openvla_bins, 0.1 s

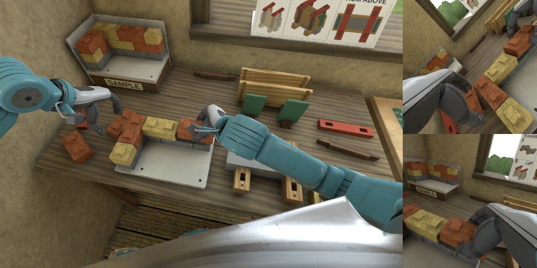R -10 -15 540, -51 37 78, 21 -82 53, 46, tips 16 15 124, 21 76 125, 4 76 125. L -254 -37 505, -1 60 80, -31 76 -57, 64, tips 15 -7 124, 21 -86 125, 4 -86 126. Base. Camera 547, 0 -54 -84

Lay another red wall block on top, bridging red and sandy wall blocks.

128 128 128 128 128 128 83 128 128 128 128 128 128 128 128 128 127 126 130 126 124 115 170 128 128 128 128 128 128 128 128 128 128 128 128
